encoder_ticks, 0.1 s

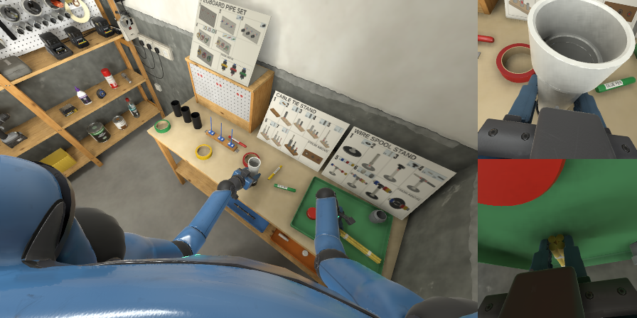R joints 8 12 58 -35 -86 -61, 403 -389 25, -30 -54 -79, 87 -49 0, 21. L joints -13 0 76 35 -23 -42, 571 48 100, 75 -41 -53, -48 -88 0, 52. Torso joints 831. Base. Camera 98 15 944, 53 12 -84, 22 -98 0
2137,2181,2705,1650,1068,1356,21,1896,2045,2914,2448,1791,1576,52,831,0,0,2048

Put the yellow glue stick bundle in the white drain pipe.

2137,2179,2712,1650,1064,1353,0,1896,2045,2914,2448,1791,1576,42,831,0,0,2048
